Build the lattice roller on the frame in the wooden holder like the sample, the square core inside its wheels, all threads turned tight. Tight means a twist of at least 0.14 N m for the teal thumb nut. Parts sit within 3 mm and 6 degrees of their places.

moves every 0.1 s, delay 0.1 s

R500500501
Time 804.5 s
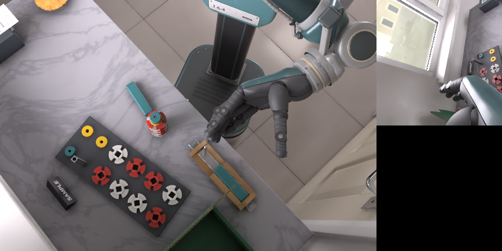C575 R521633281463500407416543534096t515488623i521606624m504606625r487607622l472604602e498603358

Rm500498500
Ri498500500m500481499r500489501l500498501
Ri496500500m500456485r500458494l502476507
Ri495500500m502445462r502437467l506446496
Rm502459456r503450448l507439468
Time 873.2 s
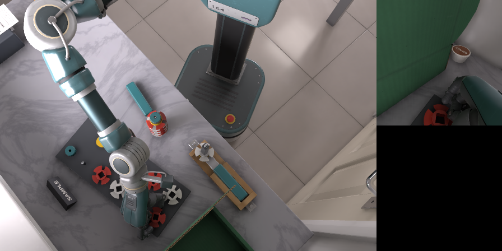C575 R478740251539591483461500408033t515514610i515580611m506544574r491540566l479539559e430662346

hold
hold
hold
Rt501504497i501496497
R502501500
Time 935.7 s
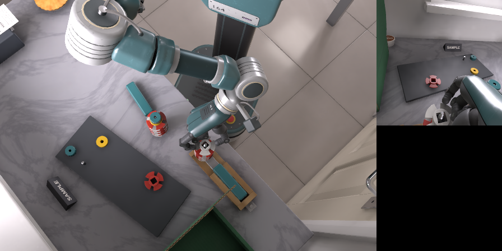C575 R510717293508591458402500482029t515517607i516578608m506545563r490543556l478541551e459642332

R501505501
R501505501
R501506501
R501506501500501500500
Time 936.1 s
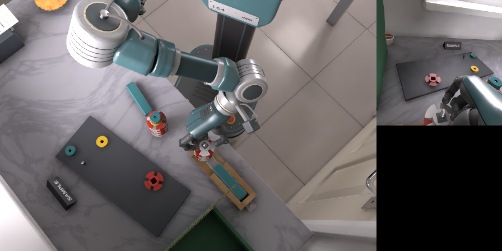C575 R509719294507591458402500483029t515517607i516578608m506545563r490543556l478541551e459644331

R501506501
R501504501
hold
Rt500506498
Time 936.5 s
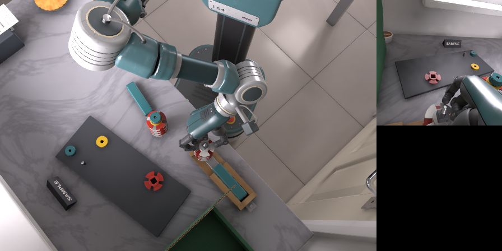C575 R509721294507591458401500484029t515517607i516578608m506545563r490543556l478541551e460645331

hold
hold
Rt500503499i501496499
R501500500500499500500t499500500i500499500
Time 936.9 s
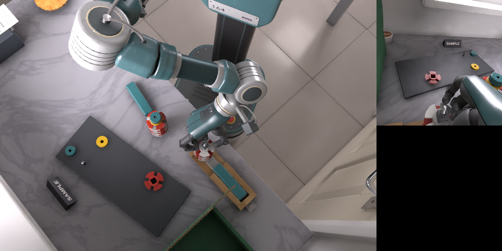C575 R509721294507591458401500483029t516517607i516578608m506545563r490543556l478541551e460645331

R501500500500500500500t500499500i500501501
R501499501t499498500i499502503
R501492502t499498501i499503504
R500485502t499497503m500499502r500499501l500499501
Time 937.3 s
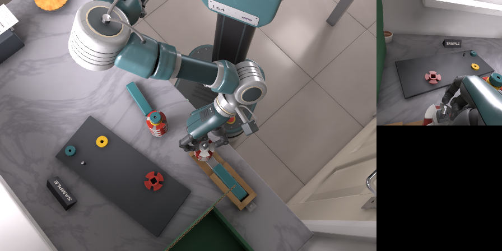C575 R509721294507591459401500483031t515516607i516580610m506545563r490543556l478541551e459644331

R498482499498501500500i500500499m500499505r500497503l501498503
R494485493496501500500t501498501m500500506r500498506l501498505
R488491481492502499500m500500506
R482497471488502498500m500500505r500500503
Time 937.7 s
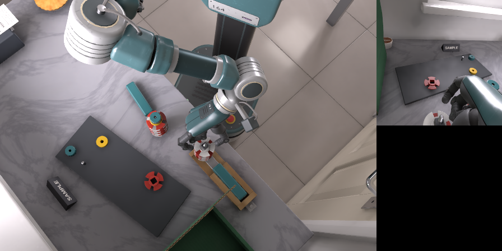C575 R508715293507590456401500484034t514513610i516580610m506544567r491540559l479539554e458642333

R476503463485503498500m500499505r500500502l500500502
R471506461486505499500r500500502
R470509464492506499500l500500502
R471510470500506500500r500500502l500500502
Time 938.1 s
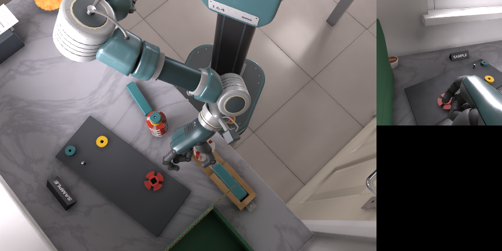C575 R497716276506579439400500490034t515513609i516580610m506544574r491540563l479539557e451645335

R472512482506503501500r500500502
R473514495509500501500
R472519510510496501500e479502512
R471523518511493501500
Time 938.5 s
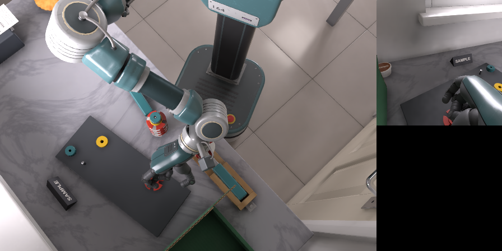C575 R486720269503583445400500494034t515513609i516580610m506544574r491540565l479539559e447648336

R477527518510493501500
R485528512507494501500
R493524504504496501500
R498517500
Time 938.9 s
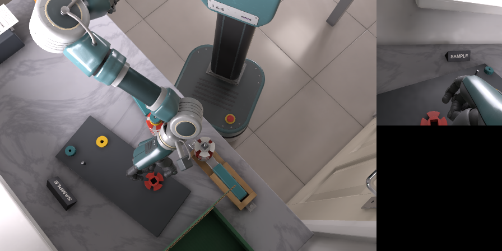C575 R476731276507590457401500484034t515513609i516580610m506544574r491540566l479539559e439650341

R501509499
hold
hold
hold
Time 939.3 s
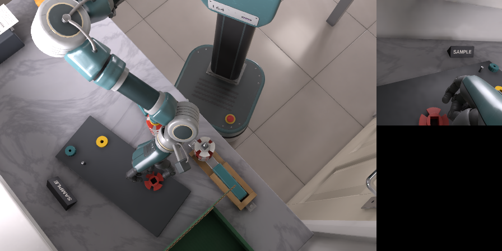C575 R475736276507591458401500483034t515513609i516580610m506544574r491540566l479539559e439653340

R502503498
R503508496
R503510496
R503508497
R502506499
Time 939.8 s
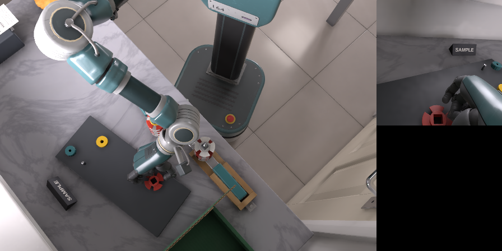C575 R476739274507591458401500483034t515513609i516580610m506544574r491540566l479539559e439655339

R502504500
R501502501
hold
hold
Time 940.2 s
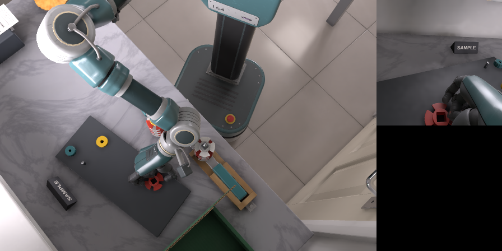C575 R476741274507591458401500483034t515513609i516580610m506544574r491540566l479539559e440656338

hold
R500500500t501505497i501495497
R500501500
Rt501505497
Rt499500500
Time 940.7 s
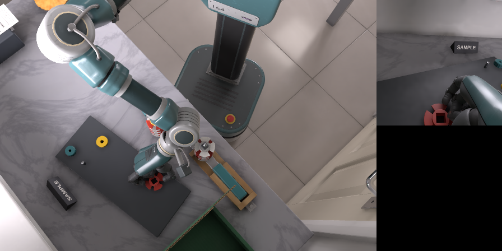C575 R476741274507591458401500483029t517517607i516578608m506544574r491540566l479539559e440656338

Rt499501500i500496499m500500499
R501499500t499504500i501493498m500500497r500500497l501500497
R501493500t500506499i501492498
R502484500499500500500m500500497
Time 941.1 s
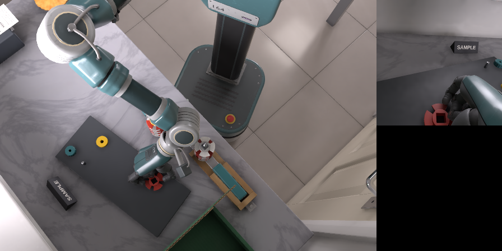C575 R476740274507591458401500483029t516516608i516577607m506544572r491540563l479539557e440656338

R508472500496499500500m500500497r500500497l501500498
R515464500493498499500m500500497l500500498
R523459500489497498500m500500497r499500497l500500498
R528459502486496497500m500500497r499500497l500500498e503481505
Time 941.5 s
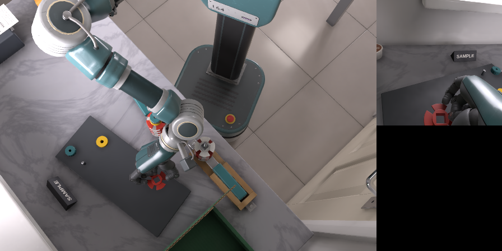C575 R481727273510586450402500481029t516516608i516577607m506544568r490540560l479539555e440649340

R529463508486496497500e504482504
R528468516488496497500m500500497r500501498l500501498e502484505
R526473526494494498500e501484507
R525478535500492500500
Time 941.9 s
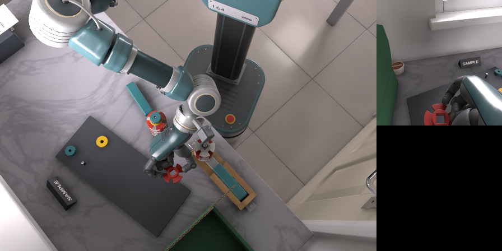C575 R491714277516577438403500475029t516516608i516577607m507544565r490540558l479540553e441644342

R526483541508493503500i501493499m500501498r500501499l500501499
R527488542513494504500
R526492538514497505500
R522497533513499505500r500501499l500501499
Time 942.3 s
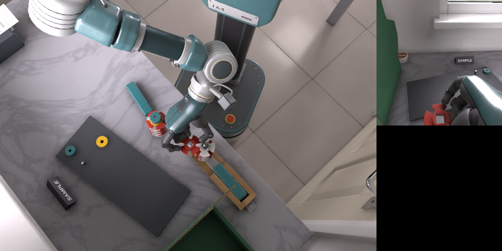C575 R502707296518585451406500466029t516516608i516577608m507545563r490541557l478541551e446635343

R516501524510500504500
R510504515507500502500
hold
R502502502
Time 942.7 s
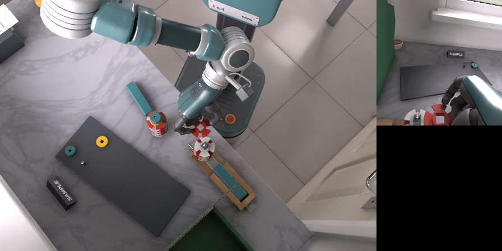C575 R506709303514590460406500466029t516516608i516577608m507545563r490542556l478542551e450633341

hold
R502500501
hold
hold
R503500492
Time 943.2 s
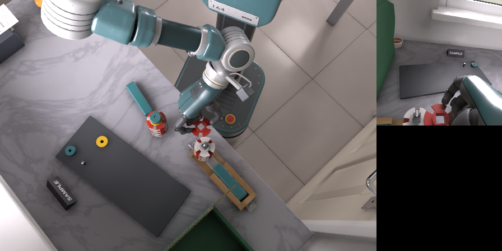C575 R507709304515590460406500466029t516516608i516577608m507545563r490542556l478542551e450634341

R506500484
R507500480e507501496
R507501481
R505501486
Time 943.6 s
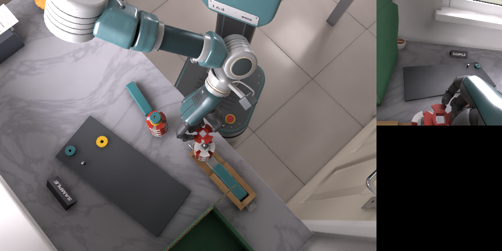C575 R508709297515590460406500466029t516516608i516577608m507545563r490542556l478542551e453634339

R504504491
R502508496
R502512499
R501512501
